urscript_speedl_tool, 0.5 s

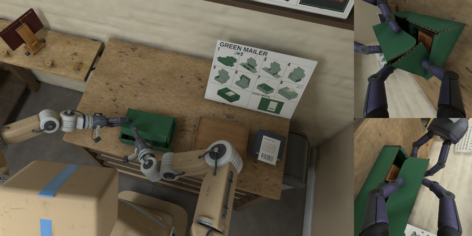R -177 1080 401, -38 51 77, -23 -86 46, 41, tips 0 -30 147, 0 27 146. L -226 1109 461, 86 48 17, -50 86 11, 47, tips 0 28 145, 0 -35 147. Base. Camera 2073, 0 92 40, 100 0 0

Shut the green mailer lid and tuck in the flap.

speedl(in_tool([-0.001, -0.033, 0.043, 0.54, 0.01, -0.01]), a=5) # right
rq_move(199) # right
set_thumb([0.000, 0.007, -0.003]) # right
set_index([0.000, -0.006, 0.000]) # right
speedl(in_tool([0.000, 0.000, 0.001, 0.00, 0.00, 0.00]), a=5) # left
rq_move(115) # left
set_thumb([0.000, 0.016, -0.002]) # left
set_index([0.000, 0.000, 0.000]) # left
set_base([0.000, 0.000, 0.000])
